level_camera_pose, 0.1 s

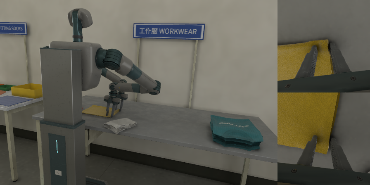R -226 559 1557, -14 99 5, 94 14 -31, 35. L -170 559 1722, -14 99 5, 94 15 -31, 35. Base. Camera 1375, 1 22 98, 100 -5 0
R443640639486599505594514469035 L458640680486599505594515469035 B500500500

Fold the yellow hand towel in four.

R443640639484599505593517469032 L457640681484599505594517469032
